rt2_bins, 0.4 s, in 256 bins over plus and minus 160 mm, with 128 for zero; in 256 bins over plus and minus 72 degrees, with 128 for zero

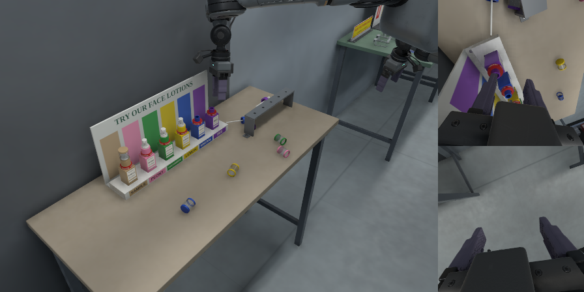R 299 -238 932, 19 -6 -98, 25 -96 11, 94. L 391 483 989, -23 14 -96, -97 6 24, 47. Base. Camera -647 919 1611, 73 -31 -60, -39 -92 0

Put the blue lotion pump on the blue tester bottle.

0 128 128 128 128 128 128 0 155 56 123 130 134 130 128 128 128 128
